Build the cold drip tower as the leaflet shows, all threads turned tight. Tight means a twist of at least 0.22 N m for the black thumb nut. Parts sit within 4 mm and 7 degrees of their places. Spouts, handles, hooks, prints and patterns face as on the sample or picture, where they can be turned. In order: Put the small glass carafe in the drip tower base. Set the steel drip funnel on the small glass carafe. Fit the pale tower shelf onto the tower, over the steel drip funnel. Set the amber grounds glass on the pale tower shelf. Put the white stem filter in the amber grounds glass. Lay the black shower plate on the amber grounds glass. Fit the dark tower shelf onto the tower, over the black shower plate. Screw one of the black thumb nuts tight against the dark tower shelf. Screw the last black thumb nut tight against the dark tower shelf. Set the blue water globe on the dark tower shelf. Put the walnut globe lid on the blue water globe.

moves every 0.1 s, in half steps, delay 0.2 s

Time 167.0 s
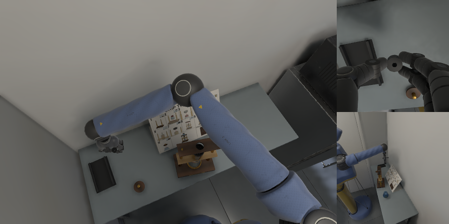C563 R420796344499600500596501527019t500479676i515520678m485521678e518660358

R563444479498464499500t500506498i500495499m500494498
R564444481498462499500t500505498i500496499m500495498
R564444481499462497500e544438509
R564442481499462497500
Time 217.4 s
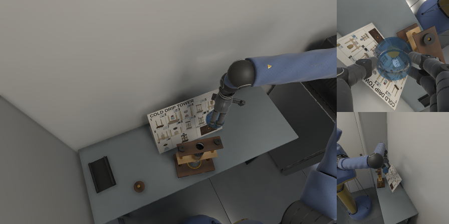C563 R551726364500600501469501405053t500462676i515538678m485538678e656622362

R449472413e453460496
R454486412e454474502
R463498420e457484504
R471506434e467494507
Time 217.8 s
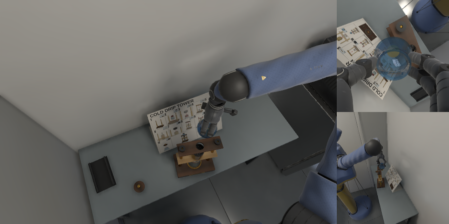C563 R539719346501600501469502405053t500462676i515538678m485538678e643608359

R483518456e479506510
R491526477
R498518489
R499504494
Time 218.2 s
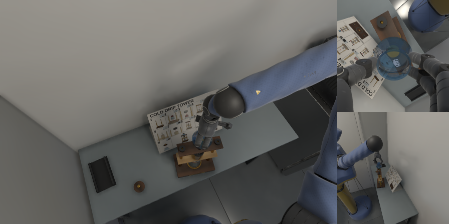C563 R535723337501600501469501405053t500462676i515538678m485538678e636607361

hold
hold
R498496496
hold
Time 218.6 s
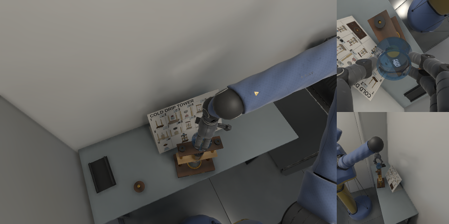C563 R535724337500600501469501405053t500462676i515538678m485538678e636608361

R499500497
R500502496
R500506493
R500506493t500519495i500483496m500483496
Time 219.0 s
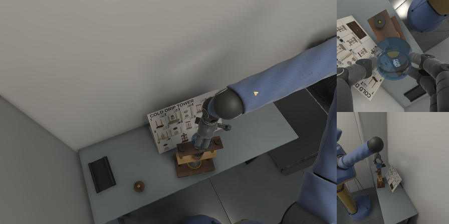C563 R535724337500600500469501405053t500462676i515538678m485538678e636608361

R500506496
R499506497
R499508497
R498508496
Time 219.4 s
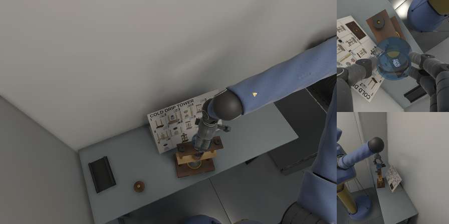C563 R535727337500600500469500405053t500462676i515538678m485538678e635609362

R499508494
R500506496
R500506496
R500508496
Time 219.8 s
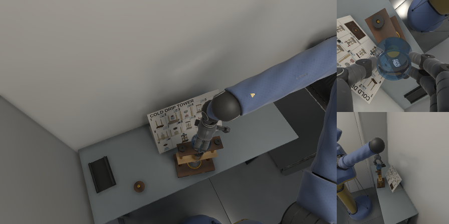C563 R535729337500600500469500405053t500462676i515538678m485538678e634610363

R499508497
R499506497
R498506496
R499508494
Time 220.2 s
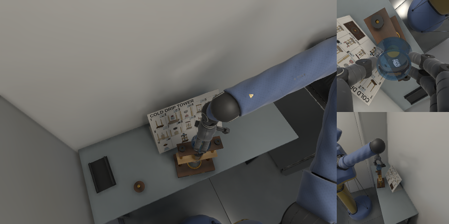C563 R535731337500600500469500405053t500462676i515538678m485538678e634612365

R500504496
R500500496
R500496496
hold
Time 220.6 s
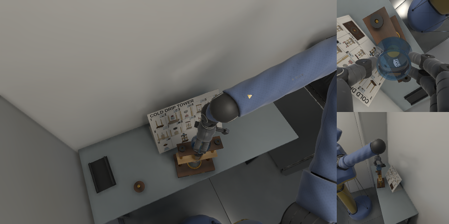C563 R535733337500600500469500405053t500462676i515537678m485538678e633613365

R498498496
hold
hold
hold
Rt500512498i500490498m500490498
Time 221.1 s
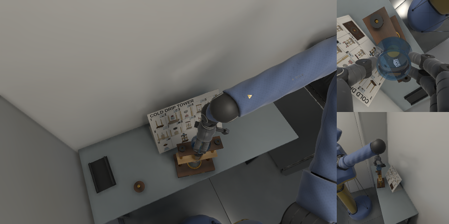C563 R535733337500600500469500405053t500462676i515537678m485538678e633613365

Rt500502500i500498500m500498500
Rt500499500i500501500m500501500
R499498497t500498500i500503500m500503500
Rt500497500i500504500m500504500
Rt500494500i500506500m500506500
Rt500489500i500510500m500510500
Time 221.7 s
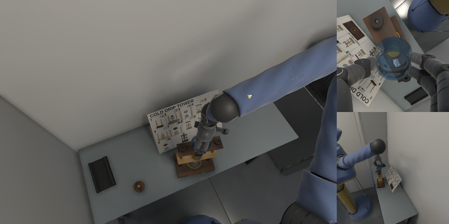C563 R535733337500600500469500405059t500459677i515540678m485541678e633613365

Rt500492500m500508500
hold
hold
hold
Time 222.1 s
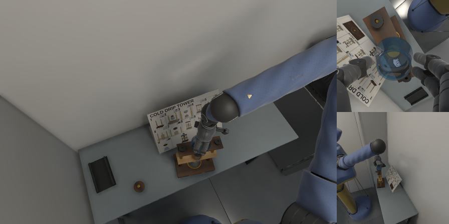C563 R535733337500600500469500405078t500449677i515550678m485550678e633613365

hold
R498476496t500507500i500493500m500493500
R494456494t500512500i500488500m500488500
R479452492t500512500i500488500m500488500
R461460487t500512500i500488500m500488500
R433472483t500512500i500487500m500488500e440472497
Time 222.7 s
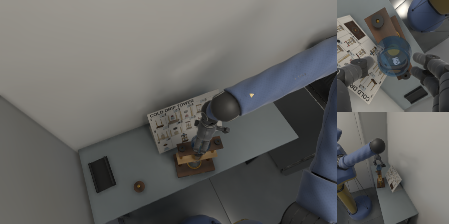C563 R535728337500600501469500405067t500455677i515544678m485544678e634611364

R410488478t500511500i500488500m500488500e412474501
R402508471t500505499i500496499m500496499e396488507
R402526464t500503500i500497500m500497500e391502511
R411542460t500505499i500496499m500497499e393516515
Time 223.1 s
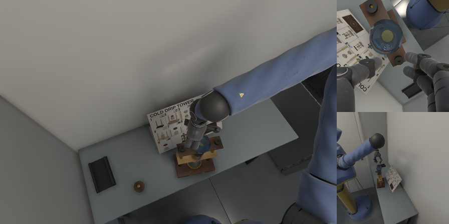C563 R519723333501600501469501405035t500471677i515528678m485528678e614603363

R420556458t500512497i500490498m500491498e393526515
R428566457t500502500i500498500m500499500e398534515
R431570456t500497501m500500501e399540514
R432572454e399546509
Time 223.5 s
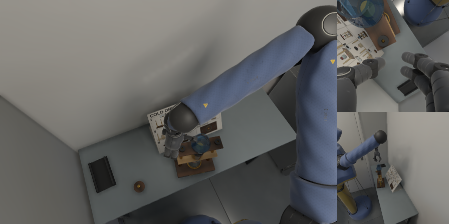C563 R500733326501600501469501405021t500479675i515522677m485523677e588607365

R432572454e401548506
R430572453i500501500e399552502
R428568457t500499500e402552497
R425566457e404552491
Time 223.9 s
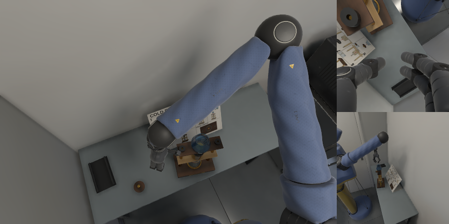C563 R487747318501600500469501405028t500474677i515524678m485525678e570613366

R423564458e404552487
R421562460e406554483
R422564462e411554479
R429570467
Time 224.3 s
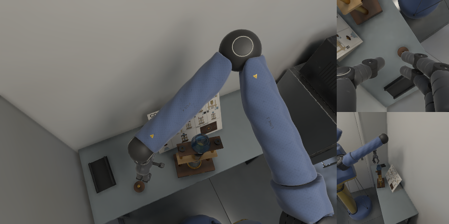C563 R468764308501600500469501405029t500473677i515525678m485525678e542626361

R437578472
R456590479
R473600487e451578495
R485606493e461580499
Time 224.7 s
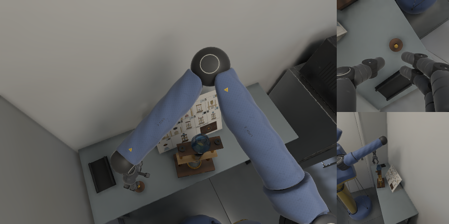C563 R453780302501600500469501405029t500473677i515525678m485525678e525640357

R493606496e470582502
R498606496e476584504
R501600498e480578502
R501580498
